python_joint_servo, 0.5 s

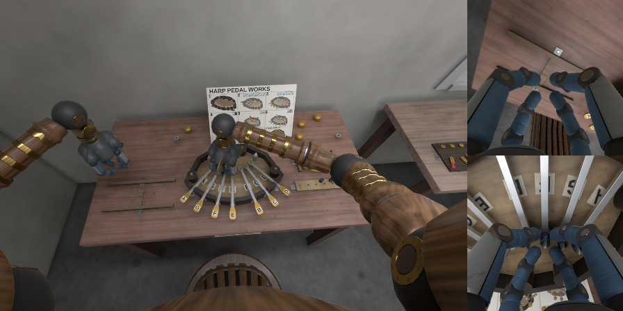R joints 32 45 -92 100 46 -96 38, 567 -4 94, -1 0 -100, 88 48 0, 27, tips 0 -23 179, 23 0 179, 0 23 179, -23 0 179. L joints 80 65 -100 114 -117 92 19, 552 423 197, 0 0 -100, 96 -29 0, 27, tips 0 23 179, 23 0 179, 0 -23 178, -24 0 179. Torso joints 524. Base. Head -4 58. Camera 105 -2 934, 52 -4 -85, -8 -100 0
right.servo_j([0.561, 0.787, -1.599, 1.745, 0.796, -1.669, 0.657])
right.gripper.move(0.027)
right.move_thumb(0.000, -0.023, 0.179)
right.move_index(0.023, 0.000, 0.179)
right.move_middle(0.000, 0.023, 0.179)
right.move_ring(-0.023, 0.000, 0.179)
left.servo_j([1.397, 1.139, -1.740, 1.989, -2.035, 1.599, 0.325])
left.gripper.move(0.027)
left.move_thumb(0.000, 0.023, 0.179)
left.move_index(0.023, 0.000, 0.179)
left.move_middle(0.000, -0.023, 0.178)
left.move_ring(-0.024, 0.000, 0.179)
torso.move(0.524)
base.move(0.000, 0.000, 0.000)
head.move(-0.076, 1.013)

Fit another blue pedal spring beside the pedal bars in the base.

right.servo_j([0.778, 0.837, -1.671, 1.914, 0.848, -1.723, 0.563])
right.gripper.move(0.029)
right.move_thumb(0.000, -0.024, 0.179)
right.move_index(0.025, 0.000, 0.179)
right.move_middle(0.000, 0.024, 0.179)
right.move_ring(-0.024, 0.000, 0.179)
left.servo_j([1.397, 1.140, -1.740, 1.990, -2.034, 1.600, 0.326])
left.gripper.move(0.028)
left.move_thumb(0.000, 0.023, 0.178)
left.move_index(0.023, 0.000, 0.178)
left.move_middle(0.000, -0.024, 0.179)
left.move_ring(-0.023, 0.000, 0.179)
